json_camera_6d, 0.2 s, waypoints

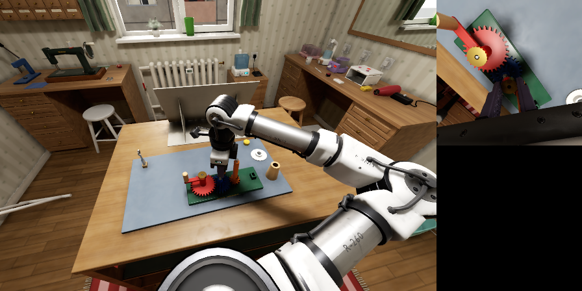R 11 80 547, 1 71 70, 18 -69 70, 26. Base. Head 0 44. Camera 542, 0 -72 -70
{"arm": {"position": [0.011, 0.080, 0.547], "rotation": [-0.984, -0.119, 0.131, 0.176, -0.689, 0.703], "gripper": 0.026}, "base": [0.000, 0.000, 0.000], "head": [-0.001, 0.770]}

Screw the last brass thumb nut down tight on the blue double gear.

{"arm": {"position": [0.006, 0.087, 0.545], "rotation": [-0.994, -0.076, 0.076, 0.107, -0.689, 0.717], "gripper": 0.000}, "base": [0.000, 0.000, 0.000], "head": [-0.002, 0.770]}
